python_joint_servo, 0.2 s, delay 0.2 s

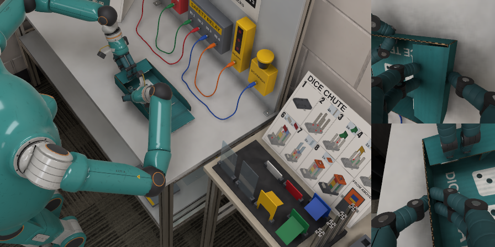R joints 63 32 -39 94 84 -72 61, 468 50 34, -10 71 -70, 98 -4 -18, 0, tips 0 -8 144, 12 3 145, -12 7 145. L joints 78 62 -58 101 93 -70 -35, 508 140 48, 4 -38 -92, -5 92 -38, 37, tips 0 29 146, 12 -26 146, -12 -25 146. Torso joints 441. Base. Camera -88 -1018 1527, 35 46 -81, 82 -58 3
right.servo_j([1.094, 0.563, -0.680, 1.635, 1.467, -1.256, 1.058])
right.gripper.move(0.000)
right.move_thumb(0.000, -0.008, 0.144)
right.move_index(0.012, 0.003, 0.145)
right.move_middle(-0.012, 0.007, 0.145)
left.servo_j([1.353, 1.091, -1.020, 1.756, 1.617, -1.219, -0.609])
left.gripper.move(0.037)
left.move_thumb(0.000, 0.029, 0.146)
left.move_index(0.012, -0.026, 0.146)
left.move_middle(-0.012, -0.025, 0.146)
torso.move(0.441)
base.move(0.000, 0.000, 0.000)

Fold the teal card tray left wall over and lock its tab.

right.servo_j([1.095, 0.560, -0.684, 1.627, 1.465, -1.260, 1.057])
right.move_thumb(0.000, 0.013, 0.131)
right.move_index(0.012, -0.015, 0.135)
right.move_middle(-0.012, -0.010, 0.136)
left.servo_j([1.357, 1.083, -1.054, 1.741, 1.610, -1.189, -0.620])
left.gripper.move(0.020)
left.move_thumb(0.000, 0.022, 0.144)
left.move_index(0.012, -0.022, 0.146)
left.move_middle(-0.012, -0.021, 0.145)
torso.move(0.440)
